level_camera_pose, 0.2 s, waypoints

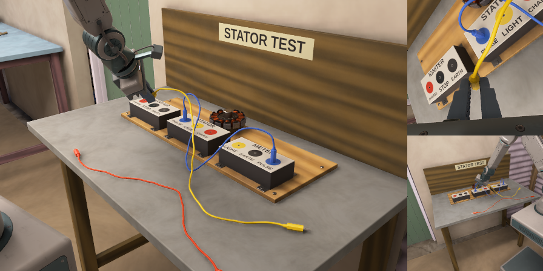R -147 338 971, 30 76 57, 16 55 -82, 11. Base. Camera 491, -1 43 91, 100 2 0
R463584493530576557516555418011 B500500500

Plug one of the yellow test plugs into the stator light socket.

R471584492538575554527547416000
